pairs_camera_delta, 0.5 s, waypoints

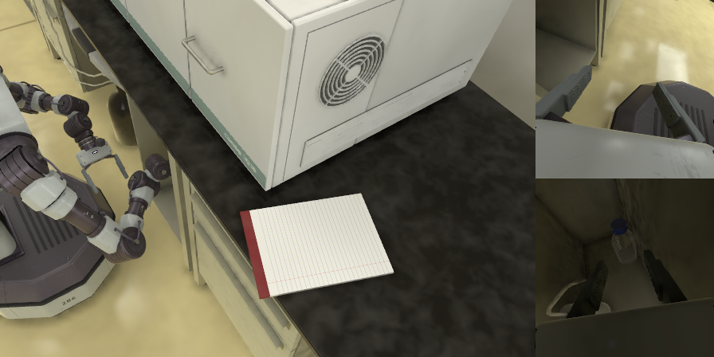R -184 -25 1672, 77 6 64, 41 73 -55, 59. L -549 14 1631, 49 87 4, -75 44 -48, 104. Camera 1562, 8 -60 -80

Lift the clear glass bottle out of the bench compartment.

R: position x=+94 y=-32 z=+55 rotation rx=-1.3 ry=-1.1 rz=+12.0 | L: position x=+0 y=+0 z=+0
